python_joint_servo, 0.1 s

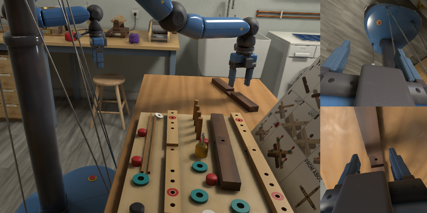R joints 2 40 49 0 -89 97, 660 -231 72, 0 0 -100, -99 15 0, 62. L joints -7 -46 141 0 -96 7, 165 205 81, 0 0 -100, 0 -100 0, 94. Torso joints 745. Base. Camera -57 -1063 438, 36 83 -42, 92 -39 3
right.servo_j([0.026, 0.705, 0.852, 0.001, -1.557, 1.692])
right.gripper.move(0.062)
left.servo_j([-0.124, -0.798, 2.468, 0.000, -1.670, 0.124])
left.gripper.move(0.094)
torso.move(0.745)
base.move(0.000, 0.000, 0.000)

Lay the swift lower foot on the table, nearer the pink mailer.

right.servo_j([0.027, 0.703, 0.862, 0.001, -1.564, 1.691])
left.servo_j([-0.126, -0.800, 2.473, 0.000, -1.673, 0.126])
torso.move(0.737)
